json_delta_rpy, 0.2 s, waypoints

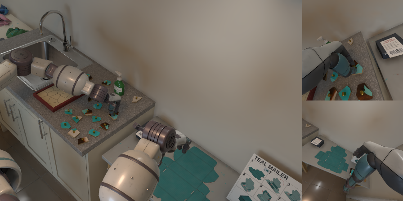R 606 -572 1354, 0 0 -100, 100 0 0, 119, tips 21 -14 152, 30 130 154, 6 130 155. L 849 48 973, 0 -1 -100, -95 -30 0, 0, tips 21 -44 153, 24 -72 155, 9 -54 87. Base. Camera -17 -980 2286, 57 49 -66, 71 -70 10

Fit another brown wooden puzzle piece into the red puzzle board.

{"right": {"position": {"x": -0.5, "y": 0.8, "z": 0.5}, "rotation": {"roll": -0.1, "pitch": 0.0, "yaw": 0.0}, "thumb": {"thumb_x": -0.1, "thumb_y": 0.1, "thumb_z": 0.0}, "index": {"index_x": 0.0, "index_y": -0.1, "index_z": 0.0}, "middle": {"middle_x": 0.0, "middle_y": -0.1, "middle_z": 0.0}}, "left": {"position": {"x": -2.4, "y": 49.6, "z": 16.3}, "rotation": {"roll": -0.1, "pitch": 0.4, "yaw": -3.9}, "thumb": {"thumb_x": 0.7, "thumb_y": -3.8, "thumb_z": -1.1}, "index": {"index_x": 0.5, "index_y": 3.5, "index_z": -1.0}, "middle": {"middle_x": 0.0, "middle_y": 0.0, "middle_z": -0.1}}, "base": {"forward": -0.1, "left": 0.1, "turn_left": 0.0}}
